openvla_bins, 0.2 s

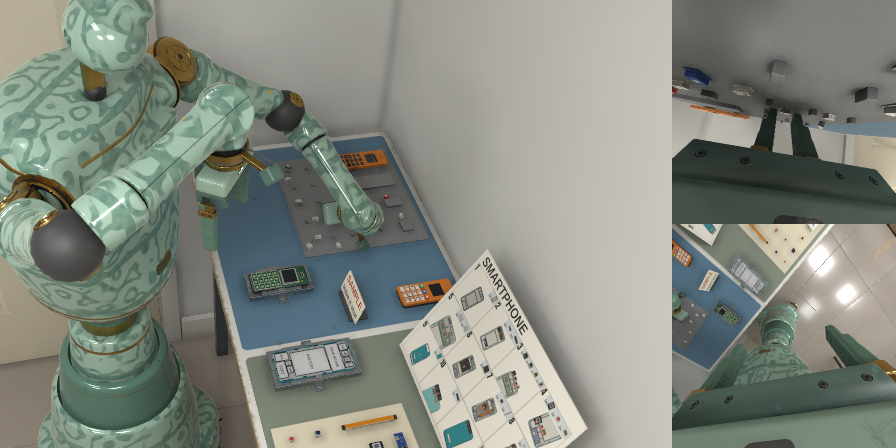R -173 -10 1374, -8 72 69, -31 64 -70, 110. L -7 -43 2134, -31 -12 94, -94 17 -29, 21. Base. Camera 1465, 7 -72 -69

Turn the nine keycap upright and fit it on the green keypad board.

128 128 128 128 128 128 255 128 123 123 125 133 130 49 128 128 128
